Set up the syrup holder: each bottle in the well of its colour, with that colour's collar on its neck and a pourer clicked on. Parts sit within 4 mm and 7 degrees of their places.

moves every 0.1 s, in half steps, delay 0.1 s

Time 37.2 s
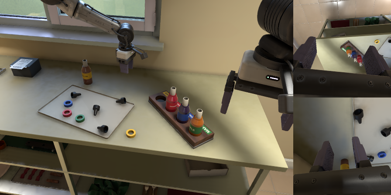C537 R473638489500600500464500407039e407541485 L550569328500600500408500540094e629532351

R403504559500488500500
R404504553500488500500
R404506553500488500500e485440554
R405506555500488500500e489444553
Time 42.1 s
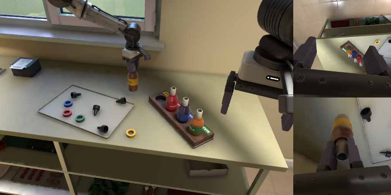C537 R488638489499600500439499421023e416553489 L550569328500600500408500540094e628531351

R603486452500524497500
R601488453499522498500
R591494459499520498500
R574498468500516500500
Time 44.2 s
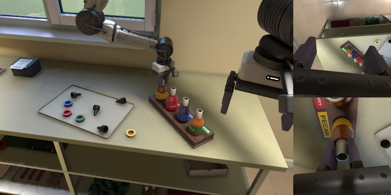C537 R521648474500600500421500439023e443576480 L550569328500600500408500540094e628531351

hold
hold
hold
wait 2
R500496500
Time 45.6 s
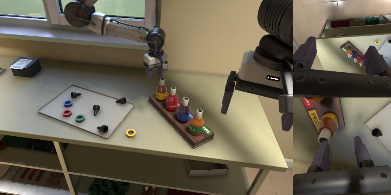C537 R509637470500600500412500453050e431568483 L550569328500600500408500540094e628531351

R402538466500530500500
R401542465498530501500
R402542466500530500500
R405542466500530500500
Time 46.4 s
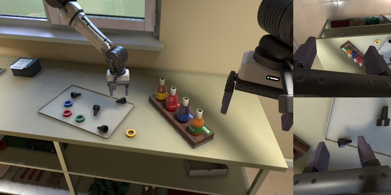C537 R468653456500600501400500494057e415552485 L550569328500600500408500540094e628531351

R404542468500530500500
R404540465498530501500
R404540468498530501500
R405540466500528500500
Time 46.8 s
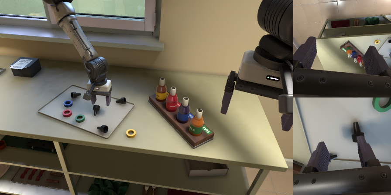C537 R448662450500600500401500516057e413550483 L550569328500600500408500540094e628531351

R412536469500526500500
R424532474500522500500
R446524482500516500500
R466516487500510500500
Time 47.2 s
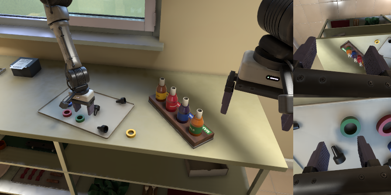C537 R430669443500600500406500534057e413551478 L550569328500600500408500540094e628531351

R482508494
hold
hold
hold
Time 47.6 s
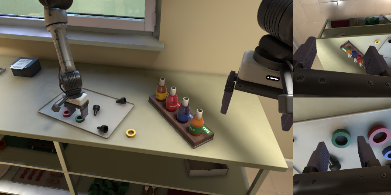C537 R425672442500600500408500538057e414552476 L550569328500600500408500540094e628531351

R501510502
R500522500
R503532500
R502532499498500501478
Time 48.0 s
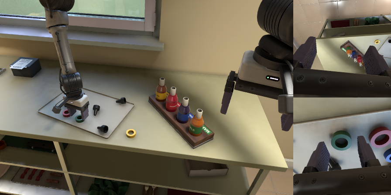C537 R425675442500600500407500538057e415553475 L550569328500600500408500540094e628531351

R500524500
R500514500
hold
hold
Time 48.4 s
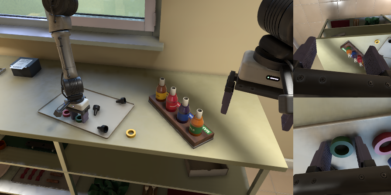C537 R426679442500600500408500538044e419557473 L550569328500600500408500540094e628531351

hold
hold
R499500498500500500492
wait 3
R503486500
R507472499500502500500
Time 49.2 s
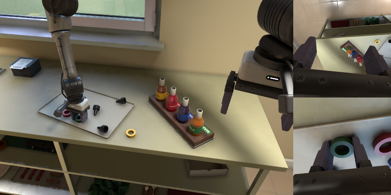C537 R426678442500600500408500538040e418557473 L551569328500600500408500540094e628531351

R526460497500504500500
R552456491502508499500
R581458485502510499500
R598462481500512500500
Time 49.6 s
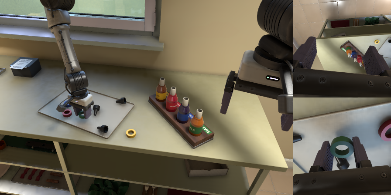C537 R435669440500600500409500543040e415553477 L550569328500600500408500540094e628531351

R608464481500512500500
R611466481500512500500
R610468480500512500500
R610470480500512500500
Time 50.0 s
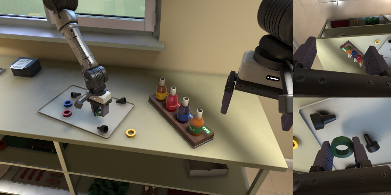C537 R455663436500600500413500549040e417556478 L550569328500600500408500540094e628531351

R608470481500512500500
R610468480500514500500
R610468480500514500500
R610468480500512500500
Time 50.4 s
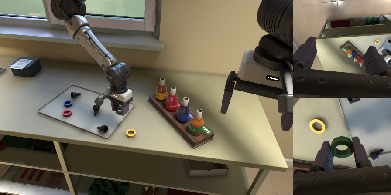C537 R480656431499600500419500558040e427565474 L550569328500600500408500540094e628531351

R610468482500512500500
R610468480500512500500
R607468479500512500500
R610468480500512500500
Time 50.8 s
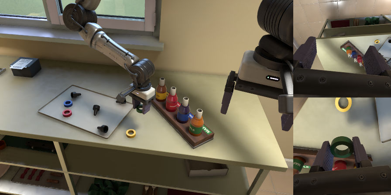C537 R500650427499600500423499564040e436571470 L550569328500600500408500540094e628531351

R610468482500512500500
R608468481500512500500
R610468480499512498500
R610468480499512498500
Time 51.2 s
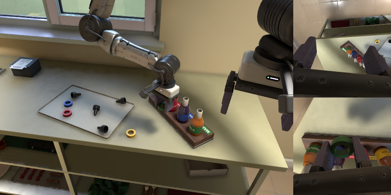C537 R522643423499600500429499571040e451579464 L550569328500600500408500540094e628531351

R608468481500512500500
R606470481500512500500
R596476481500512500500
R577484486500510500500
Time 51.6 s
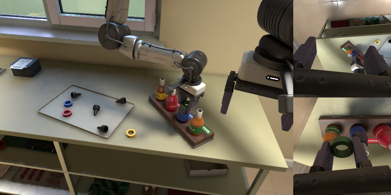C537 R544637419500600500436500577040e470584458 L550569328500600500408500540094e628531351

R552496491
R532506495500502500500
R513508497
hold
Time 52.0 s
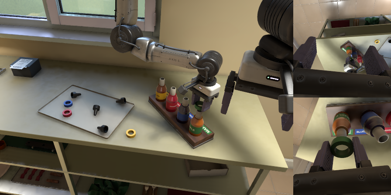C537 R554636417499600500439500579040e482584455 L550569328500600500408500540094e628531351

R500500500
hold
R500502500
R500512500
R500524500
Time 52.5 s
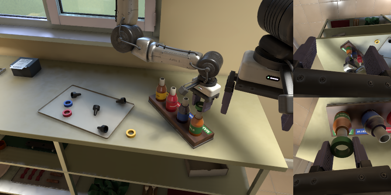C537 R554637417499600500439500579040e482584455 L550569328500600500408500540094e628531351

R500528500
R500528500
R500534500
R501542502
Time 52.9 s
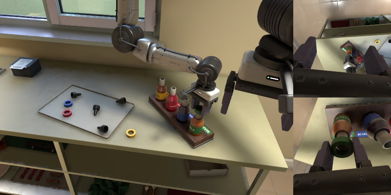C537 R554642417499600500439500579040e483584455 L550569328500600500408500540094e628531351

R500534500
R500520500
R499508498
hold
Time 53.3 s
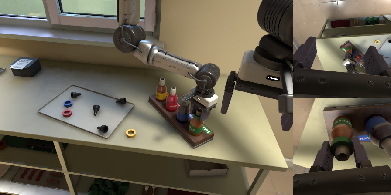C537 R554649417499600500439500579040e485584455 L550569328500600500408500540094e628531351

hold
R498500501500500500517
hold
hold
hold
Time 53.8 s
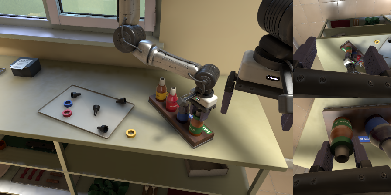C537 R554649417499600500439500579043e485584455 L550569328500600500408500540094e628531351

hold
hold
R500498500
R500484500500502500500
R497466500500504500500
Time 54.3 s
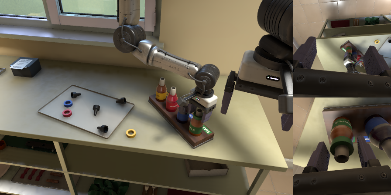C537 R554649417499600500439500579057e485584455 L550569328500600500408500540094e628531351

R481446505500514500500
R460438512500524500500e463506533
R429454524500532500500
R403480533500536500500
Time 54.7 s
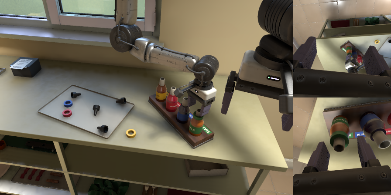C537 R551639418500600500446500584057e480585458 L551569328500600500408500540094e629531351

R388506537500536500500
R388520537500536500500
R391528538500538500500
R393528536500538500500
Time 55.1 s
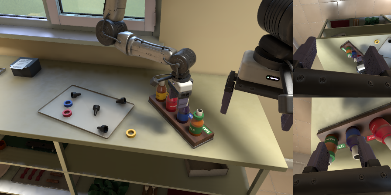C537 R530638425500600500469500595057e463584472 L550569328500600500408500540094e628532351

R391528538500536500500
R391530538500536500500
R391530538500538500500
R393528536501538502500
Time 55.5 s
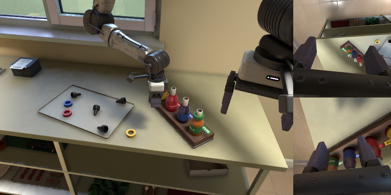C537 R508644433500600500495500600057e449578486 L550569328500600500408500540094e628532351

R393528536501536502500
R393530536500536500500
R390530536500536500500
R393528536500536500500
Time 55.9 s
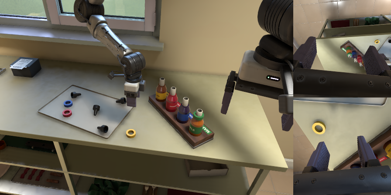C537 R483651442500600500525500597057e435568500 L550569328500600500408500540094e628532351

R393528533500536500500
R393528536500536500500
R393528536500538500500
R393528536498538501500
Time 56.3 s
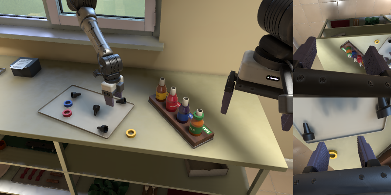C537 R463656448500600500546500589057e429562505 L550569328500600500408500540094e628532351

R393528536498536501500
R393528536500536500500
R391528535500536500500
R393528536500536500500
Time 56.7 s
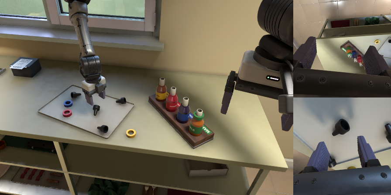C537 R441662456500600500568500573057e424555509 L550569328500600500408500540094e628532351

R391528538500536500500
R393528536500536500500
R403524530501534502500
R418520526501528502500
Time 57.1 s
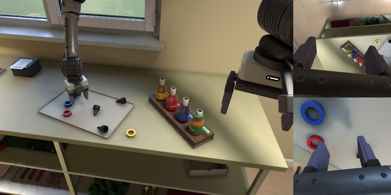C537 R419668464500600500585500553057e422553508 L550569328500600500408500540094e628532351

R438516519500520500500
R459512513500512500500
R479506506
hold
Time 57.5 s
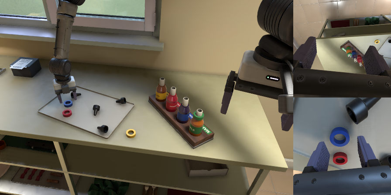C537 R404671468500600500592500538057e421554505 L550569328500600500408500540094e628532351

hold
hold
R502512499
R502524499
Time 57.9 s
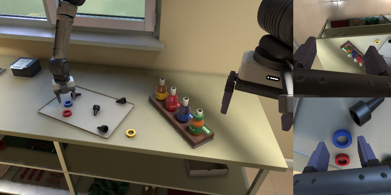C537 R404672469500600500592500539057e421554505 L550569328500600500408500540094e628532351

R502532499
R500532500500500500478
R500524500
R500514500
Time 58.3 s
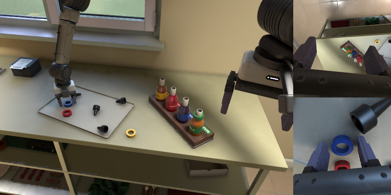C537 R404678469500600500592500539057e425559501 L550569328500600500408500540094e628532351

hold
hold
hold
hold
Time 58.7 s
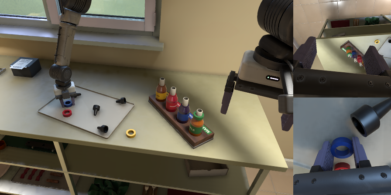C537 R404679469500600500592500539038e426560500 L550569328500600500408500540094e628532351

hold
R500500500500500500496
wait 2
R504488499
R512476498
R533468493
R558468486
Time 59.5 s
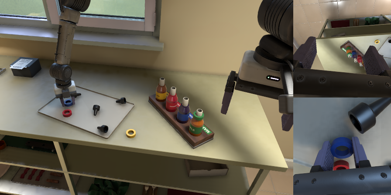C537 R405677468500600500592500539038e424558502 L550569328500600500408500540094e628532351

R587468480
R602468479
R607470477
R607470477
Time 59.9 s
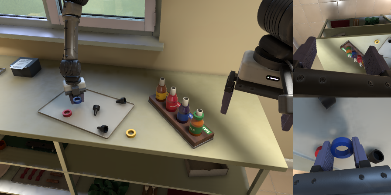C537 R421670465500600500592500539038e424555509 L550569328500600500408500540094e628532351

R607470477
R607470477
R606468475
R606468475
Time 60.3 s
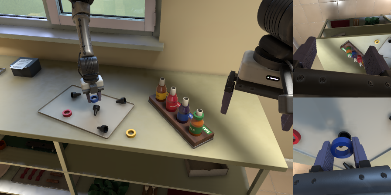C537 R443663460500600500592500539038e429557513 L550569328500600500408500540094e628532351

R607470477
R607470477
R607470477
R607468477
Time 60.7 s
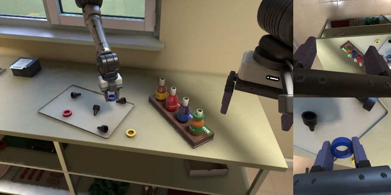C537 R465657455500600500592500539038e437563515 L550569328500600500408500540094e628532351

R607468477
R607470477
R606470475
R607470477
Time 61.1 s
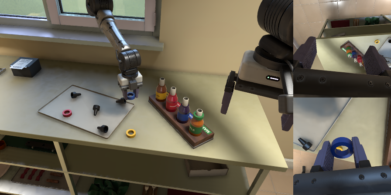C537 R487650449500600500592500539038e449570513 L550569328500600500408500540094e628532351

R609468475
R607468477
R606468475
R606468475
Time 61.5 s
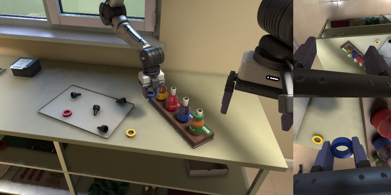C537 R512643444500600500592500539038e468579508 L550569328500600500408500540094e628532351

R607470477
R606470478
R593476481
R576484482
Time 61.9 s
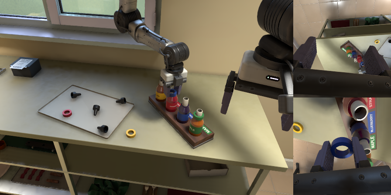C537 R531637439500600500592500539038e481583504 L550569328500600500408500540094e628532351

R551498489
R531506493
R513508497
hold
